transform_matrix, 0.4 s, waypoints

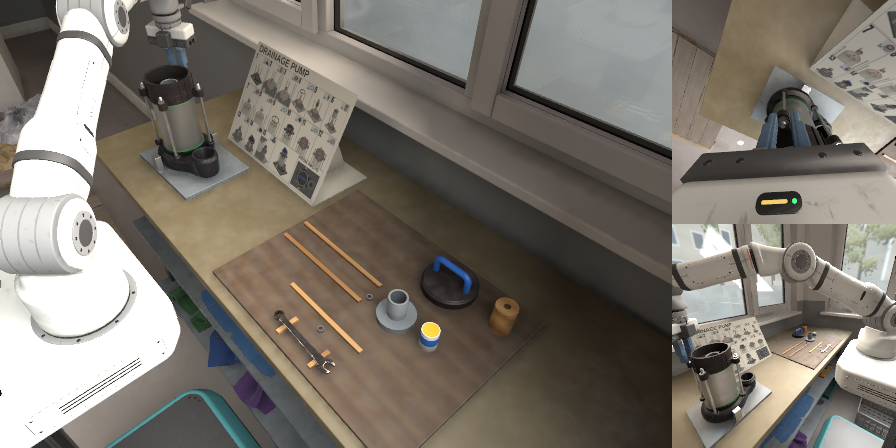R 547 547 238, 0 1 -100, 55 -83 0, 18. Base. Camera 45 -650 809, 49 55 -68, 74 -67 -1
matrix: 0.833 0.554 0.000 0.547 0.554 -0.833 0.006 0.547 0.004 -0.005 -1.000 0.238; gripper: 0.018
base: 0.000 0.000 0.000

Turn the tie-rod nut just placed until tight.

matrix: 0.304 0.953 0.005 0.543 0.953 -0.304 0.006 0.549 0.008 0.003 -1.000 0.238; gripper: 0.009
